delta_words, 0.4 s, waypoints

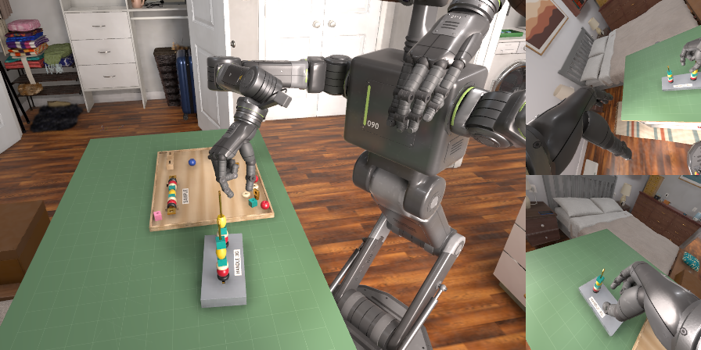R -51 427 670, 17 95 -26, -83 -1 -56, 17, tips 16 24 125, 15 69 125, 7 43 74, -10 40 66, -22 39 59. L 233 205 539, 0 100 0, 77 0 64, 96, tips 15 12 123, 21 -106 124, 4 -106 125, -13 -107 122, -28 -104 102. Base. Camera 643, 0 51 86, 100 0 0

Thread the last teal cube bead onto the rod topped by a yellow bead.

R right 21 down 18 away 55 ccw 22 close 1t500499500i500500500m500500500r500500500l500500500 L right 0 B500500500
